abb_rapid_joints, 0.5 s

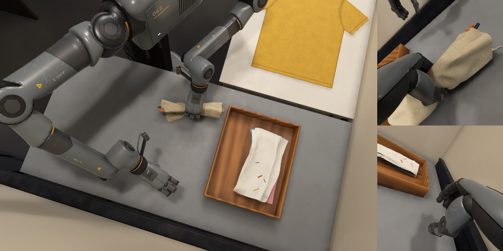R joints 64 110 -114 114 -74 -12 172, 452 -383 128, 23 8 -97, 97 7 23, 50, tips 17 13 124, 27 80 124, 6 80 124, -16 80 121. L joints 27 28 -84 116 5 -60 41, 315 -116 26, 0 1 -100, -54 84 1, 7, tips 17 -35 122, 25 -61 124, 6 -57 124, -13 -57 122. Torso joints 723. Base. Camera 522 -340 1165, -14 14 -98, 71 70 0
T_ROB_R: MoveAbsJ [64.0,110.0,-113.8,113.8,-73.7,-12.4,171.7], vmax, fine, tool0;
T_ROB_R: g_MoveTo 50.3;
T_ROB_R: Set_thumb [17.0,13.3,123.6];
T_ROB_R: Set_index [26.6,80.2,124.3];
T_ROB_R: Set_middle [5.6,80.0,124.5];
T_ROB_R: Set_ring [-15.5,79.9,120.8];
T_ROB_L: MoveAbsJ [26.6,28.0,-83.7,115.8,5.2,-59.6,41.0], vmax, fine, tool0;
T_ROB_L: g_MoveTo 7.4;
T_ROB_L: Set_thumb [17.4,-35.0,122.3];
T_ROB_L: Set_index [24.8,-60.9,124.3];
T_ROB_L: Set_middle [5.6,-57.1,123.9];
T_ROB_L: Set_ring [-13.4,-56.7,121.5];
Set_torso [723.0];
Set_base [0.0,0.0,0.0];

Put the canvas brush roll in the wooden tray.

T_ROB_R: Set_thumb [16.8,13.3,122.9];
T_ROB_R: Set_index [26.1,80.3,124.2];
T_ROB_R: Set_middle [5.6,80.1,124.4];
T_ROB_R: Set_ring [-15.8,80.1,120.9];
T_ROB_L: MoveAbsJ [28.3,27.0,-82.4,118.3,7.4,-63.2,40.6], vmax, fine, tool0;
T_ROB_L: g_MoveTo 0.4;
T_ROB_L: Set_thumb [17.9,-47.0,118.3];
T_ROB_L: Set_index [23.8,-52.2,121.4];
T_ROB_L: Set_middle [5.6,-54.6,122.9];
T_ROB_L: Set_ring [-13.5,-54.3,120.7];
Set_base [0.2,0.0,0.0];
